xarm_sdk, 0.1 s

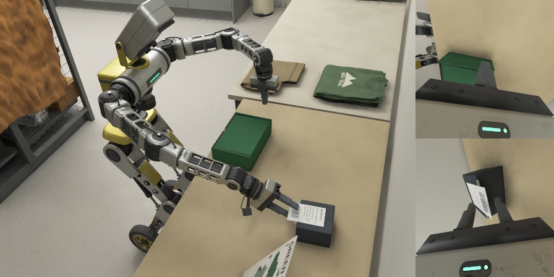R 781 -331 882, 86 9 -50, -49 -5 -87, 44. L 539 160 938, 3 -1 -100, 100 -3 3, 0. Base. Camera 955 -1142 1889, -37 67 -64, 91 41 -10
right.set_servo_cartesian([781.2, -330.5, 882.3, -119.8, 0.1, -84.3])
right.set_gripper_position(338)
left.set_servo_cartesian([539.4, 160.3, 938.4, 178.2, 0.3, 88.1])
left.set_gripper_position(0)
base.move(0.0, 0.0, 0.0)

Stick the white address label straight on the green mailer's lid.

right.set_servo_cartesian([781.6, -330.5, 883.0, -119.6, -0.1, -84.3])
left.set_servo_cartesian([539.3, 160.0, 938.4, 178.3, 0.3, 88.1])
left.set_gripper_position(1)
base.move(0.2, 0.0, 0.0)
